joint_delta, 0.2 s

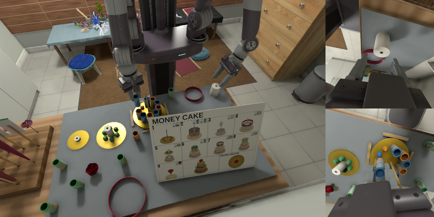R joints 7 8 27 112 1 32 149, 377 -228 164, 0 1 -100, -38 92 1, 26. L joints 27 11 38 111 41 38 30, 335 227 118, 3 -43 -90, 100 6 1, 62. Torso joints 667. Base. Camera 885 -193 725, -58 11 -81, 22 97 -3

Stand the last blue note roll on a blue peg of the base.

R495513508497484489523498 B500500500
